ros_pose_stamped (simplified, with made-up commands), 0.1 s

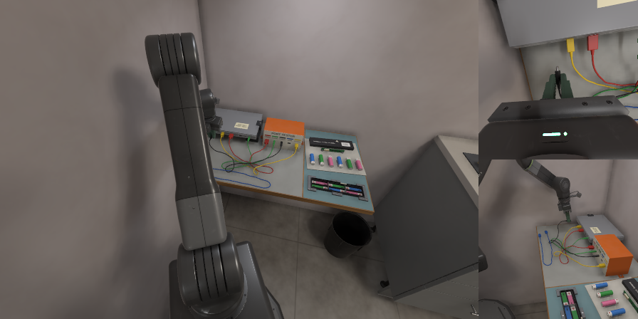R 693 -96 887, 23 -7 -97, -52 -85 -6, 10. Camera -89 -21 1516, 67 -18 -72, -26 -97 0
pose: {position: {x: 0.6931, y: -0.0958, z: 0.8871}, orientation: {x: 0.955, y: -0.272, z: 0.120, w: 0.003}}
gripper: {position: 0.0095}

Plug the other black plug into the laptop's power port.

pose: {position: {x: 0.7170, y: -0.0949, z: 0.8642}, orientation: {x: 0.960, y: -0.251, z: 0.124, w: -0.004}}
gripper: {position: 0.0003}
